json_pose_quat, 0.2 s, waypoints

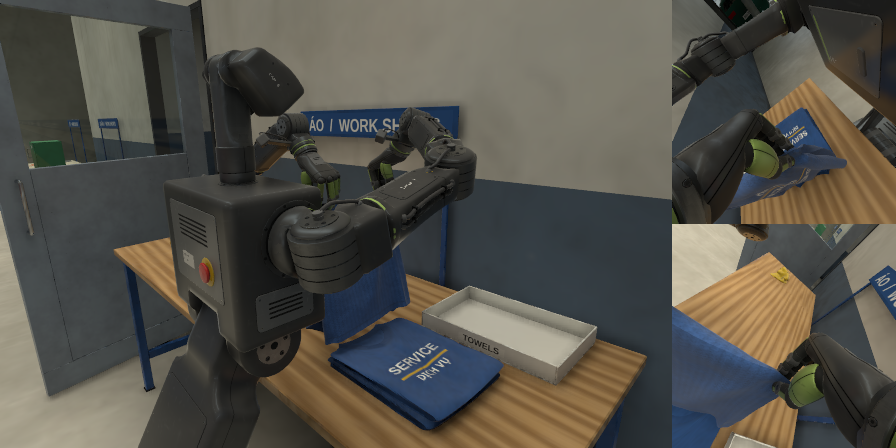R 508 127 395, 0 1 -100, 1 100 1, 3, tips 15 29 124, 21 48 125, 4 47 125, -12 47 122, -28 49 109. L 276 108 394, 1 0 -100, -3 100 0, 3, tips 14 -33 125, 22 -51 126, 2 -51 125, -13 -48 122, -27 -49 109. Base. Camera -293 -654 619, 61 75 -26, 77 -64 -3
{"right": {"position": [0.508, 0.127, 0.395], "rotation": [0.002, 0.005, 1.000, 0.005], "gripper": 0.003, "thumb": [0.015, 0.029, 0.124], "index": [0.021, 0.048, 0.125], "middle": [0.004, 0.047, 0.125], "ring": [-0.012, 0.047, 0.122], "little": [-0.028, 0.049, 0.109]}, "left": {"position": [0.276, 0.108, 0.394], "rotation": [0.003, -0.015, 1.000, -0.001], "gripper": 0.003, "thumb": [0.014, -0.033, 0.125], "index": [0.022, -0.051, 0.126], "middle": [0.002, -0.051, 0.125], "ring": [-0.013, -0.048, 0.122], "little": [-0.027, -0.049, 0.109]}, "base": [0.000, 0.000, 0.000]}

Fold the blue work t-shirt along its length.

{"right": {"position": [0.508, 0.128, 0.395], "rotation": [0.002, 0.005, 1.000, 0.003], "gripper": 0.000, "thumb": [0.019, 0.065, 0.108], "index": [0.019, 0.027, 0.115], "middle": [0.005, 0.037, 0.119], "little": [-0.027, 0.049, 0.109]}, "left": {"position": [0.276, 0.109, 0.394], "rotation": [0.004, -0.015, 1.000, -0.002], "gripper": 0.000, "thumb": [0.020, -0.075, 0.104], "index": [0.018, -0.027, 0.114], "middle": [0.005, -0.040, 0.120], "ring": [-0.012, -0.047, 0.121], "little": [-0.028, -0.049, 0.109]}, "base": [0.000, 0.044, 0.000]}
